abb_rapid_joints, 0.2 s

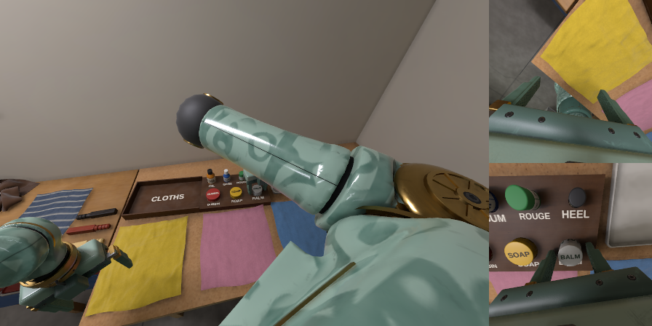R joints 103 -14 135 104 80 55 101, 399 -391 48, 0 0 -100, -40 -91 0, 58. L joints 83 36 -93 111 108 -102 107, 417 131 134, 0 0 -100, -1 -100 0, 110. Torso joints 360. Base. Head -43 43. Camera 119 -57 602, 54 -50 -68, -68 -73 0
T_ROB_R: MoveAbsJ [102.7,-14.4,134.8,104.0,79.6,54.7,100.8], vmax, fine, tool0;
T_ROB_R: g_MoveTo 57.6;
T_ROB_L: MoveAbsJ [83.0,36.1,-92.6,111.3,107.9,-101.7,107.1], vmax, fine, tool0;
T_ROB_L: g_MoveTo 110.0;
Set_torso [359.5];
Set_base [0.0,0.0,0.0];
Set_head [-43.0,42.9];

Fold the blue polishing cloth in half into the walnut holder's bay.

T_ROB_R: MoveAbsJ [104.6,-15.2,134.1,105.7,78.1,55.7,100.8], vmax, fine, tool0;
Set_head [-42.9,42.9];
